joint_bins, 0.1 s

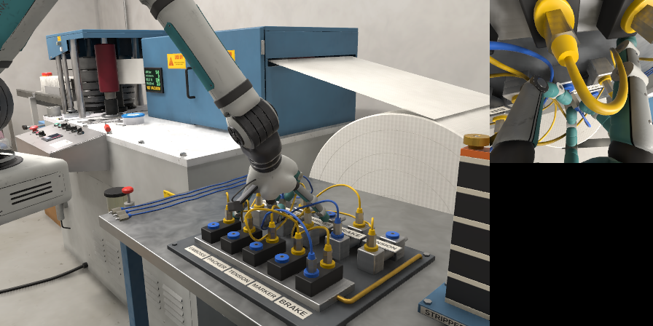R joints 58 34 114 67 36 -132, 460 -388 871, 59 7 -81, 77 25 59, 20, tips 0 -12 129, 99 -32 140, 13 17 133, -12 17 133, -90 -28 145. Torso joints 654. Base. Camera -289 -756 1189, 82 50 -26, 51 -86 -3

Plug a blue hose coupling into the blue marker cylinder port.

127 127 128 122 126 134 7 128 128 128 128 128 128 128 128 128 128 128 128 128 128 128 128 128 128 128
